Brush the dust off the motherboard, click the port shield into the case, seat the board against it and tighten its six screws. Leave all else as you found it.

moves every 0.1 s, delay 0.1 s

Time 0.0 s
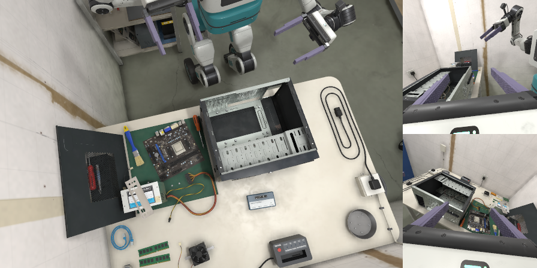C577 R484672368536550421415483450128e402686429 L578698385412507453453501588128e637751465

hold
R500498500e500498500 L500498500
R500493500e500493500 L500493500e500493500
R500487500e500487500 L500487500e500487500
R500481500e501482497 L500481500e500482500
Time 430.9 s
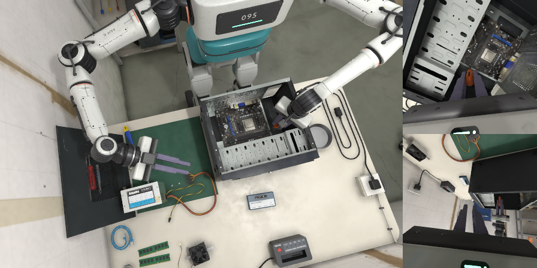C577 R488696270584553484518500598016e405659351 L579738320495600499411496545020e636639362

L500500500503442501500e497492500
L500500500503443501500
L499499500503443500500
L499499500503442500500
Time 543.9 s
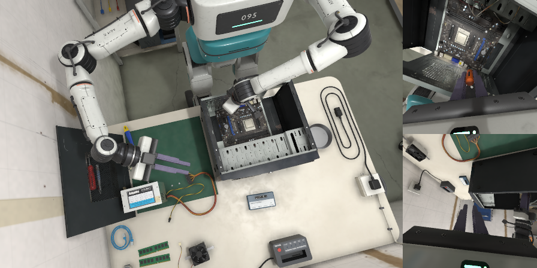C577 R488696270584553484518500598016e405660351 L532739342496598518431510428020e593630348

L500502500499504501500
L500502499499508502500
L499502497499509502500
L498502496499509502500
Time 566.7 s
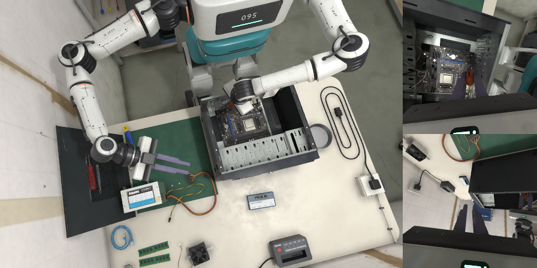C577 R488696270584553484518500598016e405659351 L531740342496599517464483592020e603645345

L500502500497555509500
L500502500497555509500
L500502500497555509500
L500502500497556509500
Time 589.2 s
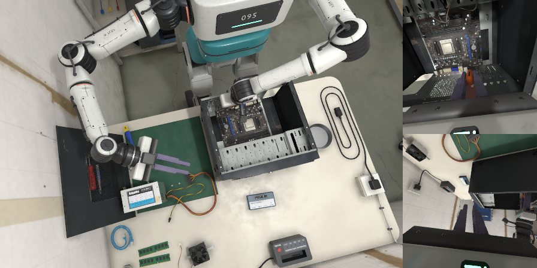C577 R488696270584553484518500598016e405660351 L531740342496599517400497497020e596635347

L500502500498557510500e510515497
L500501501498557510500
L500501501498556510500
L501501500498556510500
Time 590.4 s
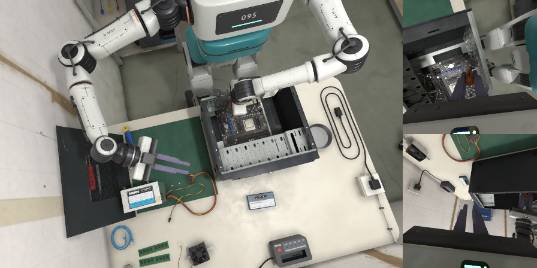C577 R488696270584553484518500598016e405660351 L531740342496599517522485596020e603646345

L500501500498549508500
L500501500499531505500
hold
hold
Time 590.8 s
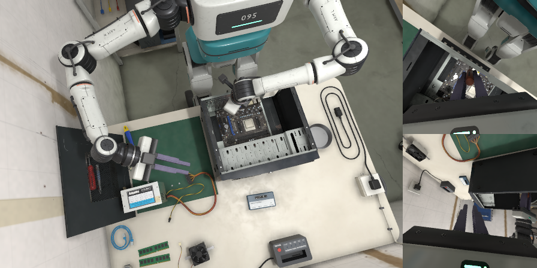C577 R488696270584553484518500598016e405660351 L531740342496598517557488581020e604649345

hold
L500501501499517503500
L500501501498531505500
L500501500499523504500
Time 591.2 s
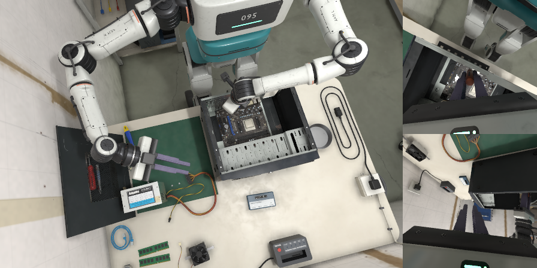C577 R488696270584553484518500598016e405660351 L531740342496599516575492566020e604650345

hold
hold
L500501500500500500500
hold
hold
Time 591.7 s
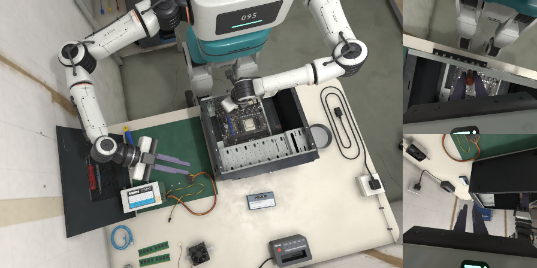C577 R488696270584553484518500598016e405660351 L531740342496598517580493560020e604651345

L500501500499517503500
L500501501499531505500
L500501500499523504500
hold
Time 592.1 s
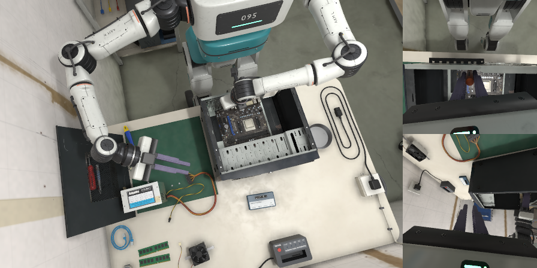C577 R488696270584553484518500598016e405660351 L531740342496599517594498534020e605653345

hold
hold
hold
L500501500499517503500e500499500
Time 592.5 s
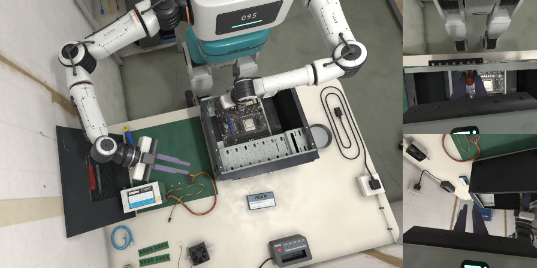C577 R488696270584553484518500598016e405660351 L531740342496598517594498533020e605653345

L500501500498531505500
L500501500499523504500
hold
L500501500500501500500
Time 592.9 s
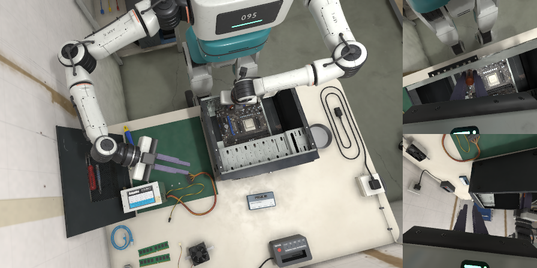C577 R488696270584553484518500598016e405660351 L532740342496598517600504503020e605653345

hold
L500501500500502500500
L500501500499516503500
L500501501498529505500
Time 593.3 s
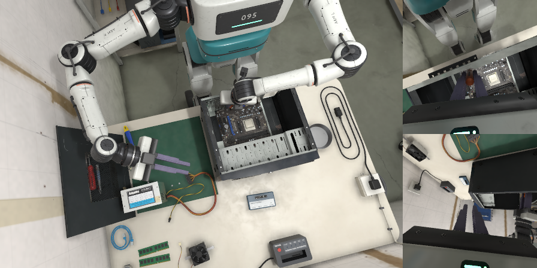C577 R488696270584553484518500598016e405660351 L532740342496598517599507486020e605654345

L500501500499522504500
L500501500500508501500
hold
hold
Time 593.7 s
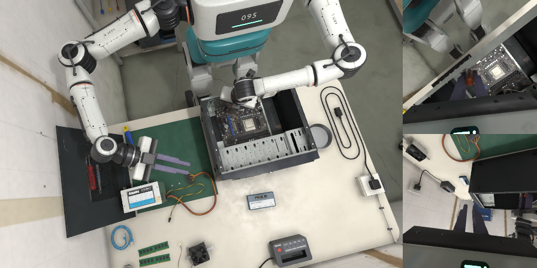C577 R488696270584553484518500598016e405660351 L531740342496598517596509472020e606655345

L500501500499517503500
L500501500499531505500
L500501500499523504500
hold
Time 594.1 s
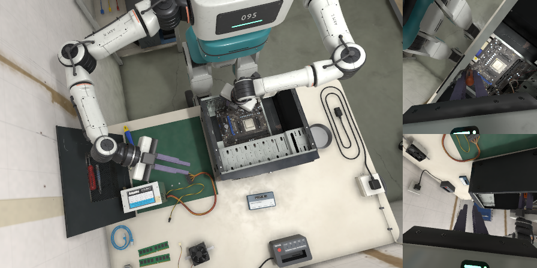C577 R488696270584553484518500598016e405660351 L532740342496599517582513445020e606656345

hold
L500501500500500500500
hold
L500501500500503500500
L500501500499517503500
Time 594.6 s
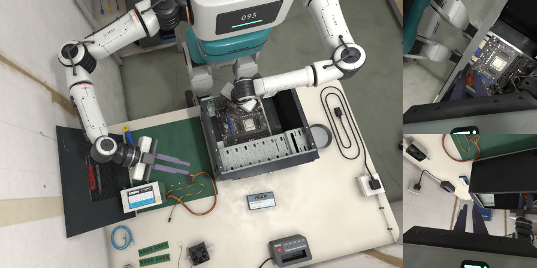C577 R488696270584553484518500598016e405660351 L531740342496598517581513443020e606656345

L500501500499529505500
L500501500499522504500
hold
hold
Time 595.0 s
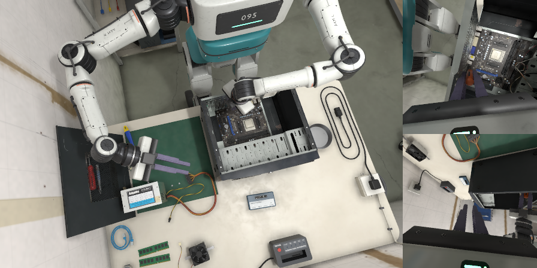C577 R488696270584553484518500598016e405660351 L532740342496599517561516422020e606657345

hold
L500501500500490498500
L500500500501482497500e499496499
L500499500501485498500
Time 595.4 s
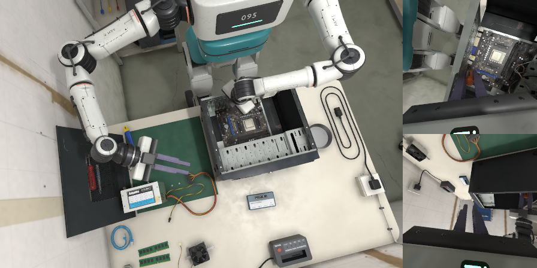C577 R488696270584553484518500598016e405659351 L531740342496599517571515431020e606656345

L500497500500492499500
L500496500500495499500
L500496500500495499500
L500497500
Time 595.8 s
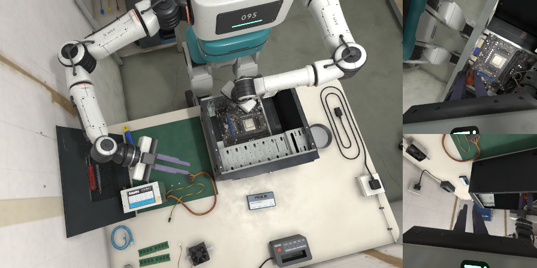C577 R488696270584553484518500598016e405659351 L532739342496599516578514438020e606655345

hold
hold
hold
L500501500501477496500
L500501500502453492500
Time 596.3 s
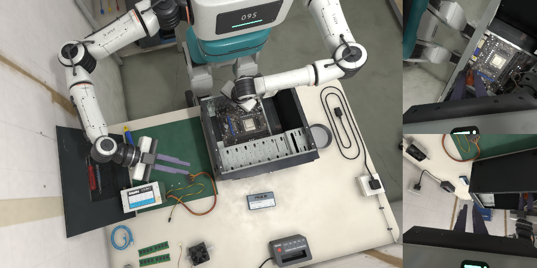C577 R488696270584553484518500598016e405659351 L532739342496599516581513442020e606655345

L500500500503445491500e498491500
L499500500503445491500
L499500500502445491500
L500500500502445491500
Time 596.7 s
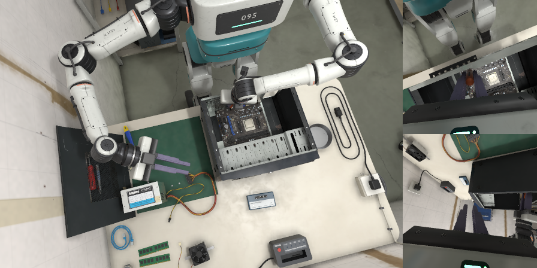C577 R488696270584553485518500598016e405660351 L531739342496599517598500521020e605651345

L500500500503445491500
L500500500503445491500e495489500
L500499500502446491500
L500499500502445491500
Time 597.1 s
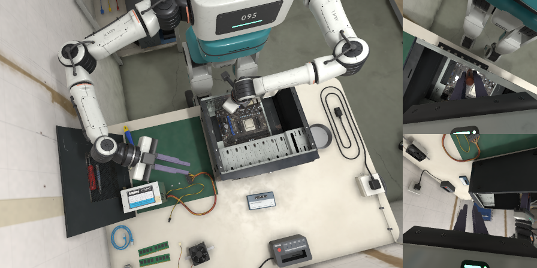C577 R488696270584553484518500598016e405659351 L531739342496598517549487586020e604647345

L500500500502445491500
L500500500503445490500
L499500500503445491500e492487501
L500500499502445491500
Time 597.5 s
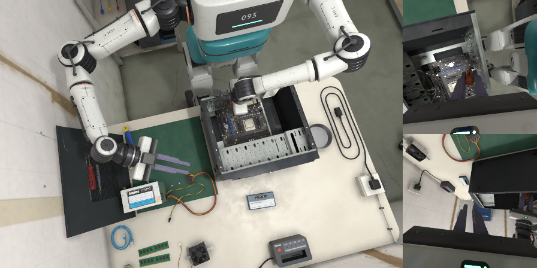C577 R488696270584553484518500598016e405660351 L531739342496598517467482593020e601642346

L501499500502445491500
L500500501502445490500
L500500500502445490500
L500500499502445491500e490482504
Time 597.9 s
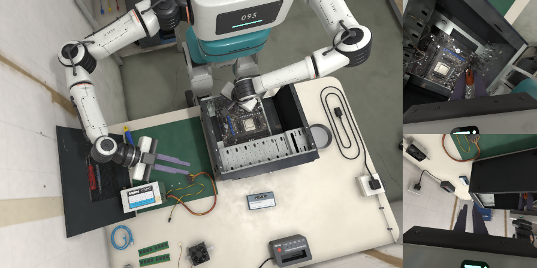C577 R488696270583553485518500598016e405660351 L531739342496599517407490536020e598636347

L501500500503445491500
L501500500503445491500
L500500500502446490500
L500500500502449491500
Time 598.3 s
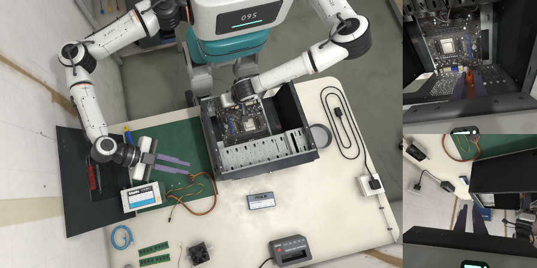C577 R488696270584553485518500598016e405660351 L532739342495598517411503454020e593628349

L500500500501468495500
L500500500501489498500
hold
hold
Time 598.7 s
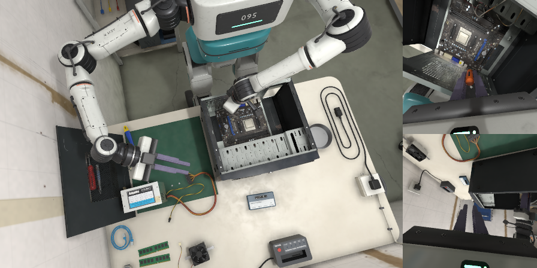C577 R488696270584553484518500598016e405660351 L532739342496599517436510424020e590626349

L500502500
L500504500
L497503500
L496502501
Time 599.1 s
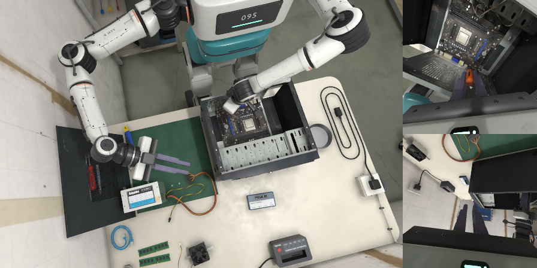C577 R488696270584553484518500598016e405660351 L532740342496598517435510424020e590627349

L501502499499501501500
L505502498
L502502500
L498501503
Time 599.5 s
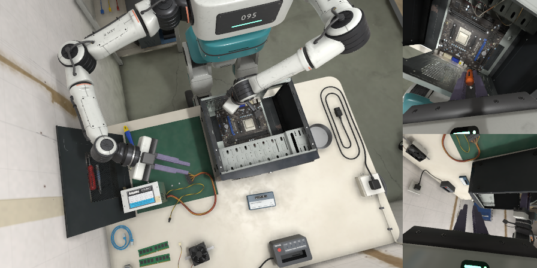C577 R488696270584553484518500598016e405660351 L532740342495598517435509425020e591627349

L498500500
L501500495501501500500
L502500496
L501500500
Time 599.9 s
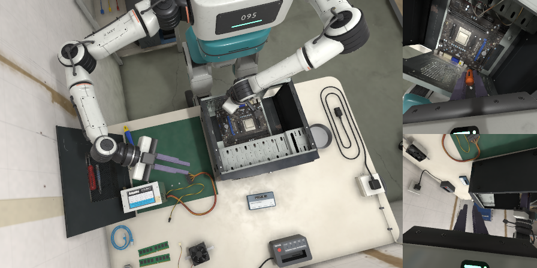C577 R488696270584553484518500598016e405660351 L532740341495598518434511426020e591628349

L500500502
hold
L500500500
hold
